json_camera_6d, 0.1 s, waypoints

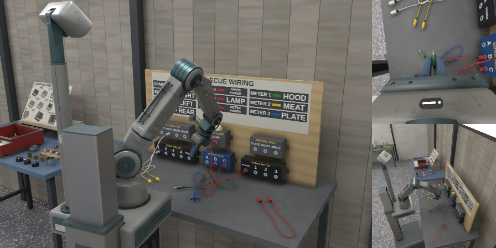R 33 138 1775, -38 78 50, 56 -23 79, 12. Camera 773, -2 -96 -27
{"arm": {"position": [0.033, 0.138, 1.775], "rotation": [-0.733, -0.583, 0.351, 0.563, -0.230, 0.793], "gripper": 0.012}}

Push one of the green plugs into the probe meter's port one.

{"arm": {"position": [0.079, 0.101, 1.758], "rotation": [-0.560, -0.642, 0.524, 0.775, -0.182, 0.606], "gripper": 0.000}}
